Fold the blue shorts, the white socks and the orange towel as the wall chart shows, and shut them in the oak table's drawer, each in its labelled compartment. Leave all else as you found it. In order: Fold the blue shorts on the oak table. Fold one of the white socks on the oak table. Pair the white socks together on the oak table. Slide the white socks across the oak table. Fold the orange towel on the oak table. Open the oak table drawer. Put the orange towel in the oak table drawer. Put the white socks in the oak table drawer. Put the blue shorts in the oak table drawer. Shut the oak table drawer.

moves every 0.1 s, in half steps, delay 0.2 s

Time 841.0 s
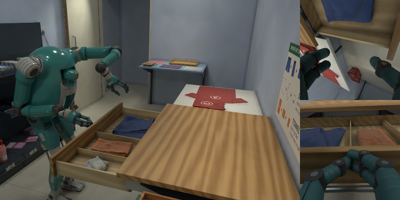C519 R409666600592527472472497404000t500496644i512504646m488504646e283656634 L453633667560577518425548545066t500542645i512459647m488459647e435570728

Ri500499500
hold
hold
hold
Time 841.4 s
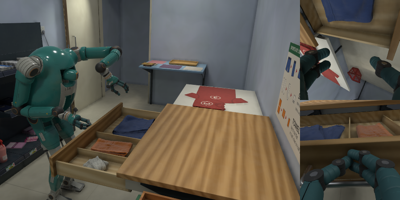C519 R409669599592528472471500404000t500496644i512504646m488504646e283656634 L453633667561577518425548545066t500542645i512459647m488459647e435570728

hold
R502500501
hold
hold
Rm500499500
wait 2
R507504499
R513508495
R516506494
R518504495
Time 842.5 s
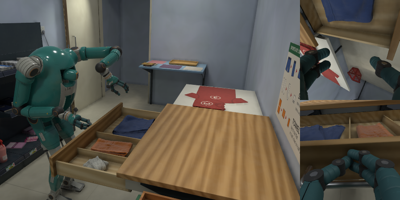C519 R409669599592528472471500404000t500496644i512504646m488504646e283656634 L453633667561577518425548545066t500542645i512459647m488459647e435570728

R524504495
R528504495
R534502493t500505497i500499501m500496498
R536502494t500514493i500492498m500489495
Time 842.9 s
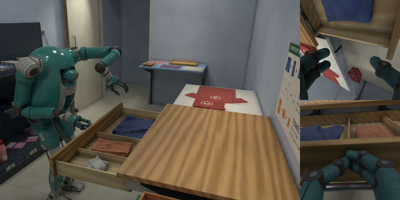C519 R410670598592527472471500404000t500495644i512501643m488504646e285657633 L452633667561577518425548545066t500542645i512459647m488459647e435570728

R540502494t500522487i500486494m500483491
R545502494t500522487i500485494
R547502493t500520488
R550502492
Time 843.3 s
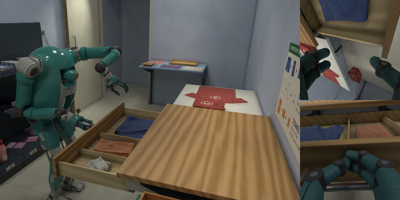C519 R414670597592527472471500404000t500498643i512501643m488502645e289658632 L452633667561577518425548545066t500542645i512459647m488459647e435570728

R554502492
R559502491
R562502489
R562502489t500513492i500490497m500489494
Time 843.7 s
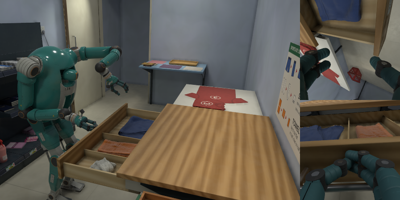C519 R421670594592527472471500404000t500499643i512501643m488502645e296661630 L452633667561577518425548545066t500542645i512459647m488459647e435570728

R565502488t500507496i500495500m500494497e560510474
R567502488t500501499i500500502m500499500e563508473
R568502487t500498501i500503503m500502501
R568502487t500498500i500503503
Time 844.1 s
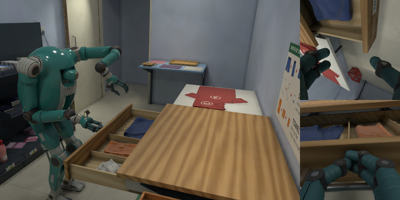C519 R431670592592527472471500404000t500498643i512501643m488502645e305663627 L452633667561577518425548545066t500542645i512459647m488459647e435570728

R568502487i500503503
R568502487t500508496i500496500m500494497
R568502487t500517491i500490497m500487493
R568502487t500521488i500486495m500484491
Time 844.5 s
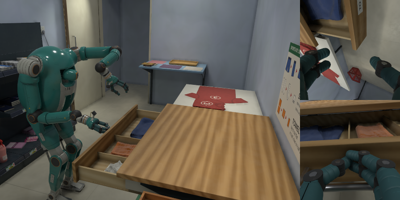C519 R441670589592527472471500404000t500496644i512502643m488504646e316664623 L452633667561577518425548545066t500542645i512459647m488459647e435570728

R567500488
R567500488
R567500488
R569500489t500518489i500486496m500485492
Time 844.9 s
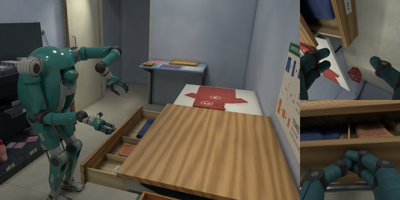C519 R452670585592527472471500404000t500500642i512501642m488502645e326663620 L452633667561577518425548545066t500542645i512459647m488459647e435570728

R569500489
R568500487i500486495e562484475
R567500488e560482474
R567500488
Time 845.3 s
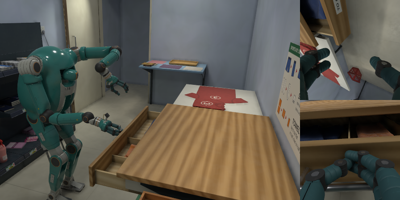C519 R462670582592527472471500404000t500500643i512500642m488501645e337661617 L452633667561577518425548545066t500542645i512459647m488459647e435570728

R564498489
R562498489
R561498490
R559498491
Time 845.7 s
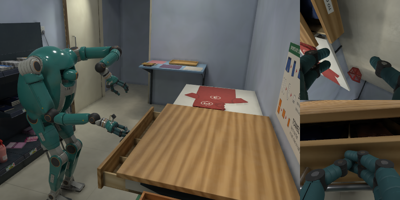C519 R472670579592527472471500404000t500500643i512500642m488501645e346658613 L452633667561577518425548545066t500542645i512459647m488459647e435570728

R554498492
R552498493
R548498495
R546498496
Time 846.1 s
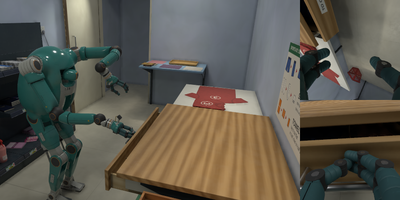C519 R481670576592527472471500404000t500500643i512500642m488501645e355654611 L453633667561577518425548545066t500542645i512459647m488459647e435570728

R544498496
R542498495
R537498497
R534498498
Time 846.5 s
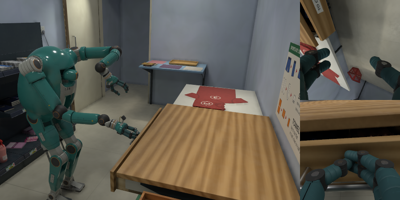C519 R486670575592527472471500404000t500500643i512500642m488501645e361650610 L452633667561577518425548545066t500542645i512459647m488459647e435570728

R531498499
R529498500
R523498502
hold
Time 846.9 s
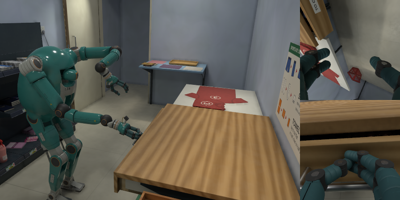C519 R491670573592527472471500404000t500500643i512500642m488501645e365647609 L452633667561577518425548545066t500542645i512459647m488459647e435570728

R518498504
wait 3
R523498502
R529498500
R531498499
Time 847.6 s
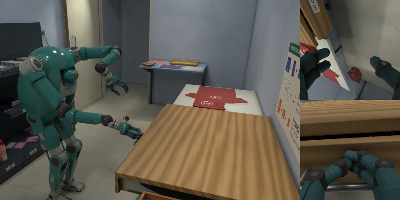C519 R492670573592527472471500404000t500500643i512500642m488501645e366647608 L452633667561577518425548545066t500542645i512459647m488459647e435570728

R531498499
R530498501
R530498501
R529498500
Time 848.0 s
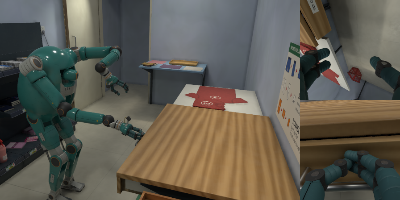C519 R494670572592527472471500404000t500500643i512500642m488501645e369644608 L453633667561577518425548545066t500542645i512459647m488459647e435570728

R529498500
R527498499
R527498499
R524498500
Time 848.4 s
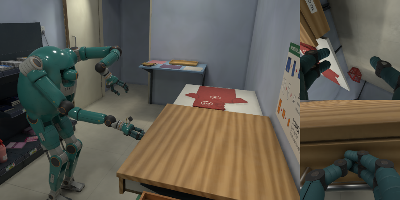C519 R497670572592527472471500404000t500500643i512500642m488501645e372642607 L452633667561577518425548545066t500542645i512459647m488459647e435570728

R524496500
hold
R527496499
hold
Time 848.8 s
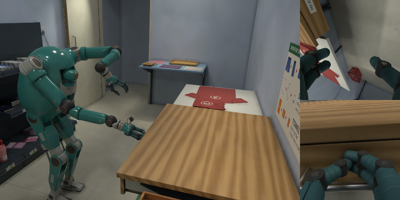C519 R498670571592527472471500404000t500500642i512499642m488501645e374640607 L452633667561577518425548545066t500542645i512459647m488459647e435570728

hold
hold
R510496502t500512493i500493499m500491495 Lt500508500i500492500m500491500
R491494509t500484505i500520508m500517504 Lt500517500i500483500m500483500
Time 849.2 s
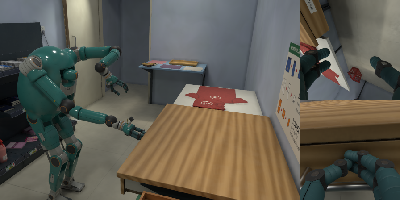C519 R498670571592527472471500404000t500500642i512499641m488501645e374640607 L452632667561577518425549545066t500542645i512459647m488459647e435570728

R476494513t500455506i500542507m500542505 Lt500517500i500482500m500482500
R463494514t500446503i500556503m500555502 Lt500512500
R457490513t500456499i500544498e452536505 Lt500506500
R457484513t500475496m500524496e451534502
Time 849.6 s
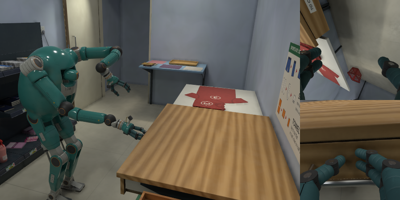C519 R495670574592528473471500404037t500472649i512526650m488527650e370644608 L453633667560577519425548545099t500558646i512443647m488443647e435570728

R455482512501500503500
R454480514i500504499
R456480515
R455482512m500501500
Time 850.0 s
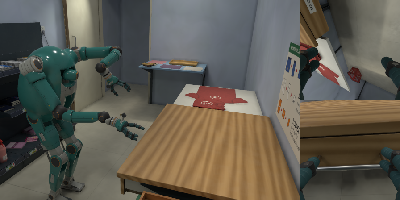C519 R485666576592529472471500404104t500439645i512559647m488559647e360651609 L453633667561577518425548545105t500562646i512440647m488440647e435570728

R456480511501500503500
R453478512
R452476513
R452478513501500503500
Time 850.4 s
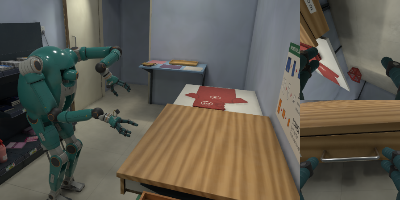C519 R475662579591530472471500404106t500438645i512560647m488561647e351656611 L453633667561577518425548545105t500562646i512440647m488440647e435570728

R453476512
R453476512t500501500e462512502
R452478513499500502500
R453478512501500503500
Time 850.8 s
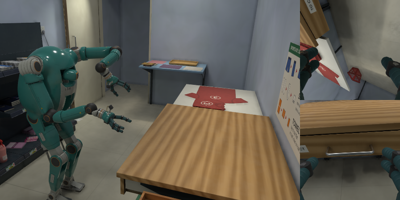C519 R466657581591531473471500404106t500438645i512560647m488561647e343659614 L453633667561577518425548545105t500562646i512440647m488440647e435570728

R452478513
R450476513501500503500
R450476513
R456478511
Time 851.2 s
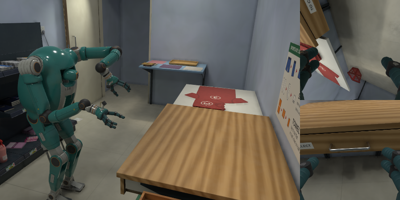C519 R454652584590533473471500404105t500438645i512560647m488561647e335661615 L453633667561577518425548545105t500562646i512440647m488440647e435570728

R473488507
hold
hold
hold
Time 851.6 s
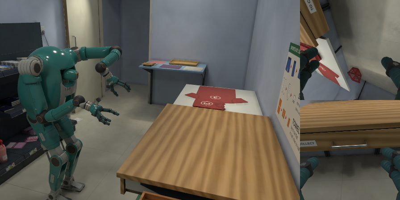C519 R446648586590534473471500404105t500438645i512560647m488561647e329663617 L453633667561577518425548545105t500562646i512440647m488440647e435570728

hold
hold
hold
hold
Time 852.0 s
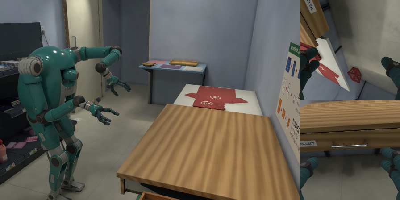C519 R447648586590534473471500404105t500438645i512560647m488561647e329663618 L453633667561577518425548545105t500562646i512440647m488440647e435570728

hold
hold
hold
hold
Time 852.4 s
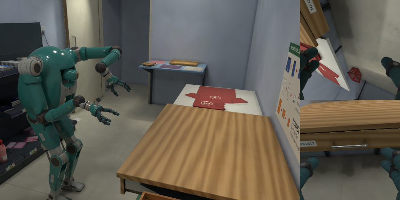C519 R447648586590534473471500404105t500438645i512560647m488561647e329663618 L453633667561577518425548545105t500562646i512440647m488440647e435570728

hold
hold
hold
hold
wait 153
done
